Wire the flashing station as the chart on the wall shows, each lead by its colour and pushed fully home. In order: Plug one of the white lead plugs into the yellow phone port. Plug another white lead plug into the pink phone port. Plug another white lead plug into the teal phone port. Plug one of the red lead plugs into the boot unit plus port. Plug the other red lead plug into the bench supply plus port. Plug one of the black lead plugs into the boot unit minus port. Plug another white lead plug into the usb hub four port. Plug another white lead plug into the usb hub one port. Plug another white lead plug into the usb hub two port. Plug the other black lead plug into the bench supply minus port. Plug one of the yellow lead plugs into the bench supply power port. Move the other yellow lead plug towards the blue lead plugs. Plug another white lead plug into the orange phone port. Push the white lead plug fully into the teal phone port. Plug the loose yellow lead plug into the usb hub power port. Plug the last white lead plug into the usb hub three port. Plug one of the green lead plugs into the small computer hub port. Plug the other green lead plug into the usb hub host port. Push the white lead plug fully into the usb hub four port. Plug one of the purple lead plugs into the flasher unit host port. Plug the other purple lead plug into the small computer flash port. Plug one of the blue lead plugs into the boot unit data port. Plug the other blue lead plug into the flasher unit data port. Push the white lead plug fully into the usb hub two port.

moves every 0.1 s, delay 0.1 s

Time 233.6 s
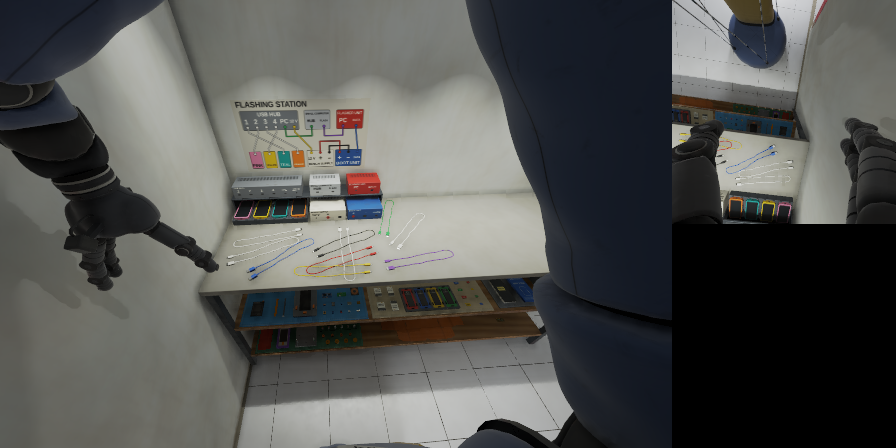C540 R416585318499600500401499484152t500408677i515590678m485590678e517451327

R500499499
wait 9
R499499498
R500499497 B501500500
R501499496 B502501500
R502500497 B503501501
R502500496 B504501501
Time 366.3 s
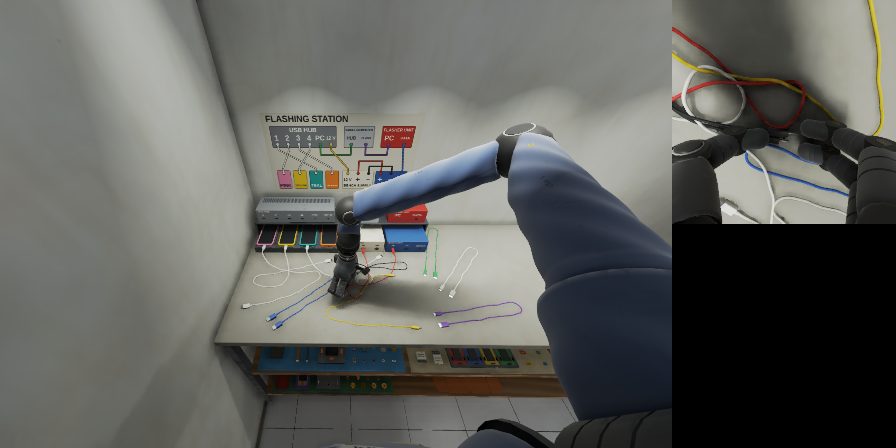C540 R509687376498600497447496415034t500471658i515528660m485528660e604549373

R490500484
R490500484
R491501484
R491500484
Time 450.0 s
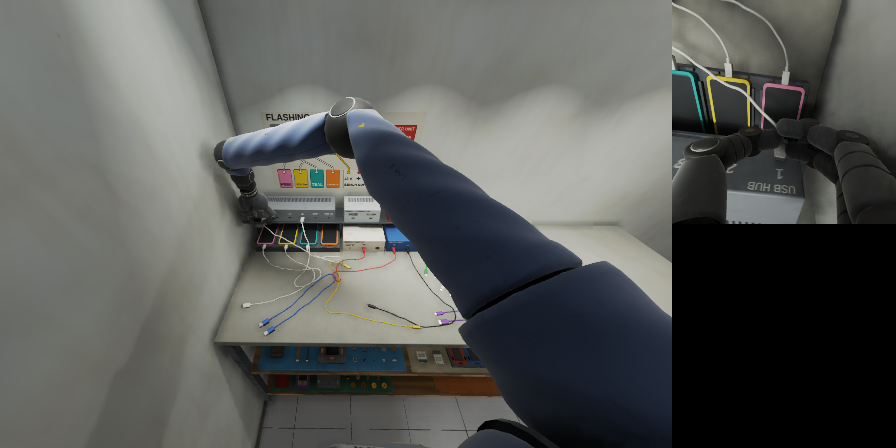C540 R420658437500598518400501494000t500487659i515501659m485512661e509537371

R500498502
R500498504500500500500
R500498505
R500498506
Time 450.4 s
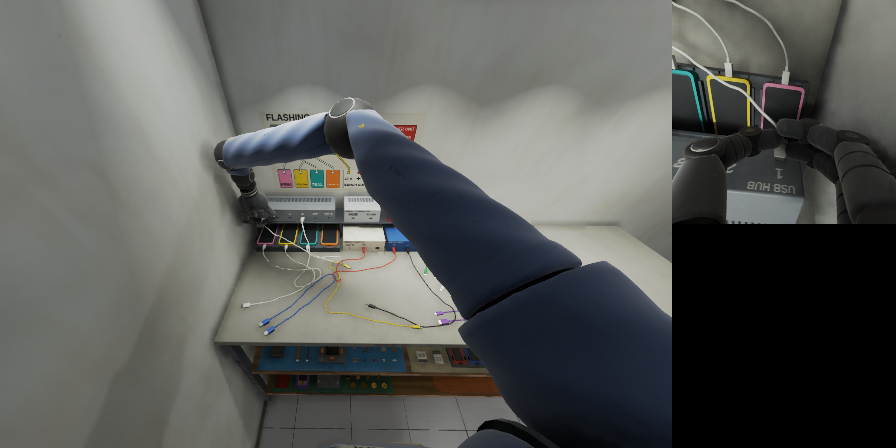C540 R420658438500598517400501493000t500487659i515501659m485512661e509537371

R500498507
R501498509
R500499499
R500499499
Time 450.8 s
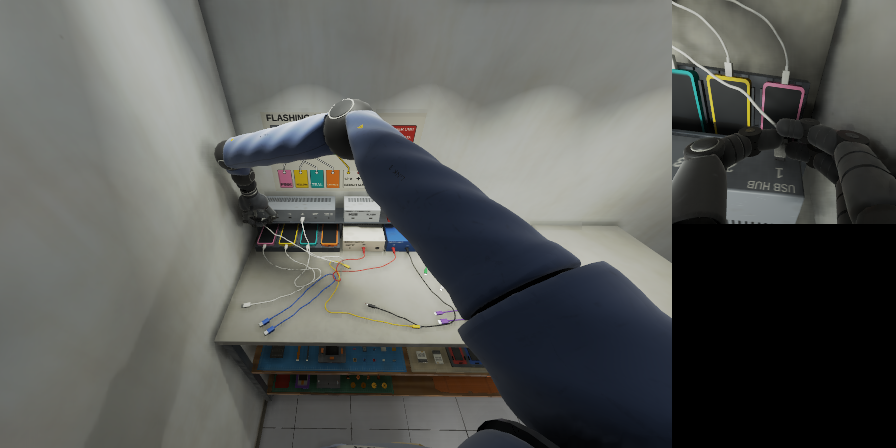C540 R420658438500598518400501493000t500487659i515501659m485512661e509537372

hold
hold
hold
hold
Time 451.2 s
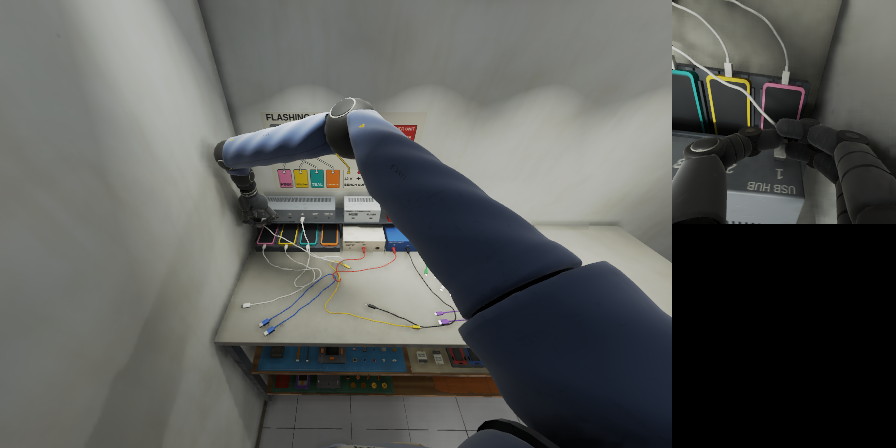C540 R420658437500598518400501494000t500487659i515501659m485512661e509537371

R501498501
R501497501
R500497502
hold
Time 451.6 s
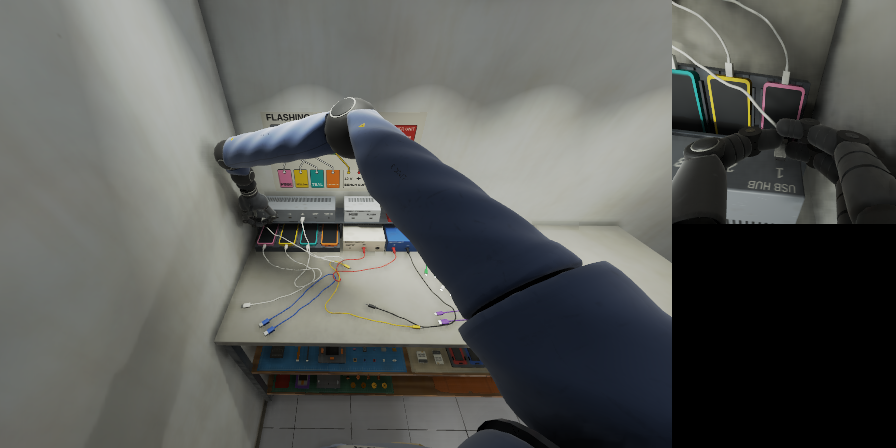C540 R420657437500598517400501493000t500487659i515501659m485512661e510537371

R500499502
hold
R501499503
hold
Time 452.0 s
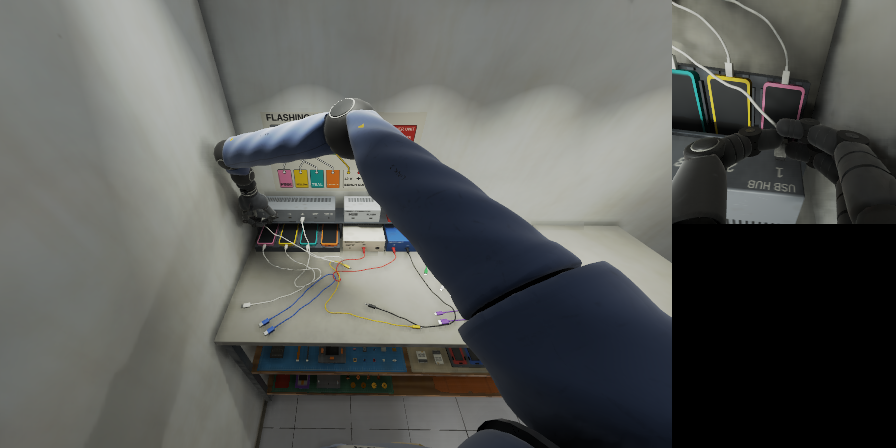C540 R420658438500598517400501493000t500487659i515501659m485512661e509537371

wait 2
R501498505
R501498506500500501500
R501498508
R501498509
